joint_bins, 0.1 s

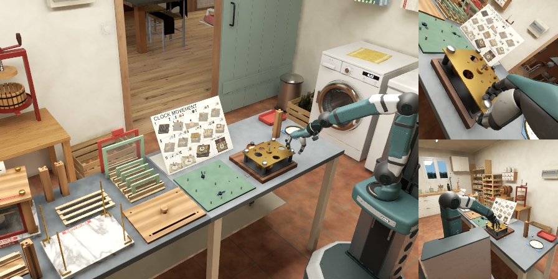R joints 66 -5 131 17 0, 255 -388 112, 0 -1 -100, 41 -91 1, 38, tips 16 23 124, 24 70 125, 7 83 127. Torso joints 471. Base. Camera 1507 775 1186, -46 -72 -53, -85 52 3

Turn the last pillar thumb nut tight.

130 133 123 127 128 81 128 128 128 128 128 128 127 126 128 128 128 128 128
